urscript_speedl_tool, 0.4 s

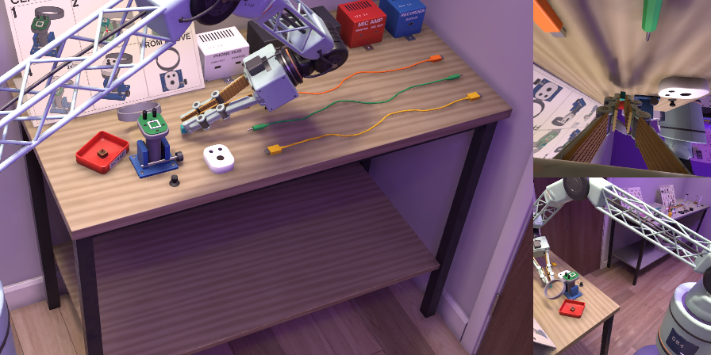R -74 1297 1549, -84 50 -23, 26 0 -97, 11. Base. Camera 1342, 5 69 73, 100 -7 0

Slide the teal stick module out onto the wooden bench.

speedl(in_tool([0.031, 0.003, -0.013, 0.28, 0.01, 0.17]), a=5)
rq_move(255)
set_base([0.000, 0.000, 0.000])
